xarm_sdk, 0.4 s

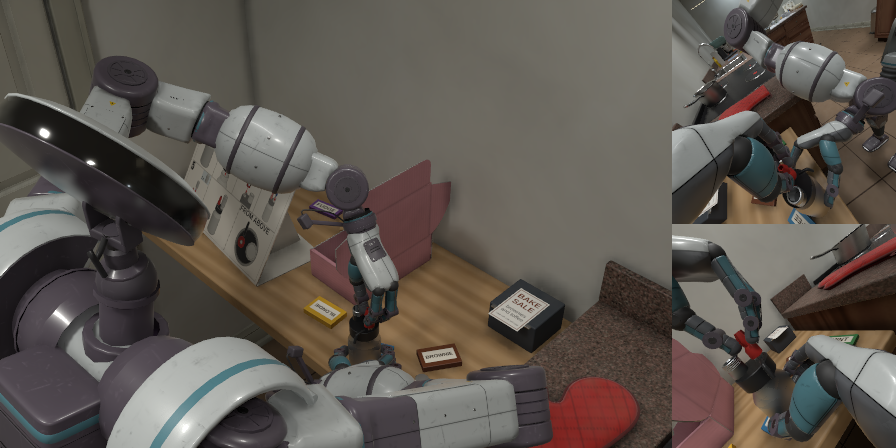R 584 105 69, 73 56 -38, 61 -79 0, 59, tips 21 16 153, 29 96 155, 5 96 154. L 588 95 189, -2 8 -100, 16 98 7, 7, tips 21 -42 153, 33 -71 155, 9 -70 154. Base. Camera -280 -701 1299, 56 57 -60, 69 -72 -3
right.set_servo_cartesian([583.6, 105.0, 68.5, -179.4, -67.5, 36.9])
right.set_gripper_position(424)
right.move_thumb(21.2, 16.4, 153.3)
right.move_index(29.2, 96.3, 154.6)
right.move_middle(5.5, 96.1, 154.4)
left.set_servo_cartesian([588.0, 95.0, 189.0, 175.8, -2.0, 171.0])
left.set_gripper_position(54)
left.move_thumb(21.3, -42.4, 153.0)
left.move_index(33.3, -71.1, 154.7)
left.move_middle(9.2, -69.5, 153.7)
base.move(0.0, 0.0, 0.0)

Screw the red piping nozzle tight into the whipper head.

right.set_servo_cartesian([584.3, 104.8, 68.8, -179.3, -67.7, 36.9])
right.set_gripper_position(320)
right.move_thumb(24.7, 50.5, 146.3)
right.move_index(28.9, 73.8, 150.5)
right.move_middle(5.4, 85.3, 152.3)
left.set_servo_cartesian([586.2, 92.8, 186.4, 175.7, -2.8, 121.3])
left.set_gripper_position(0)
left.move_thumb(22.0, -55.4, 149.4)
left.move_index(31.5, -62.1, 151.7)
left.move_middle(9.1, -66.5, 152.6)
